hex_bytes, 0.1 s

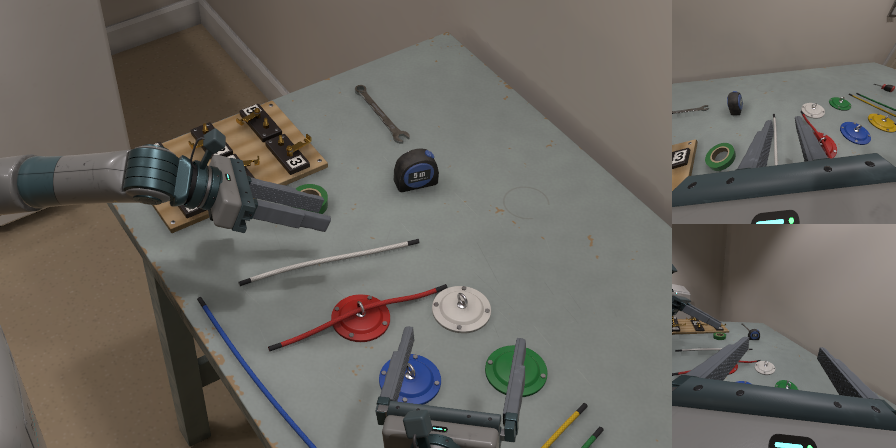R 140 1074 820, 25 7 96, 96 -12 -24, 128. L -47 1164 1141, 89 43 12, 22 -18 -96, 41. Camera 1293, -1 72 69, 100 2 0

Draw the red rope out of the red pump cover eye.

8008008008008008000007E989F8E6871792803BF6
